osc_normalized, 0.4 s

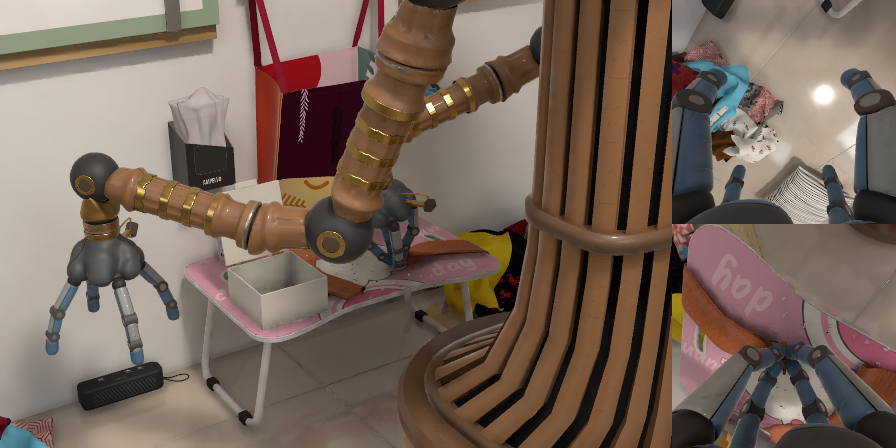R 574 -29 300, 5 -26 -97, 33 92 -23, 4, tips 0 -11 180, 13 2 181, 0 13 181, -14 1 180. L 511 612 348, 0 0 -100, 0 -100 0, 195, tips 0 110 179, 110 0 179, 0 -110 179, -110 0 179. Base. Camera -1020 1072 1197, 79 -47 -39, -52 -85 -2

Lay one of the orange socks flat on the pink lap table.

[-0.020, 0.016, 0.014, -0.011, 0.014, 0.071, 0.90, 0.000, -0.139, 0.035, 0.138, -0.003, 0.041, -0.003, 0.140, 0.039, -0.128, 0.002, 0.030, 0.000, 0.000, 0.000, 0.000, 0.000, 0.000, -1.00, 0.000, 0.000, 0.000, 0.000, 0.000, 0.000, 0.000, 0.000, 0.000, 0.000, 0.000, 0.000, 0.000, 0.000, 0.000]
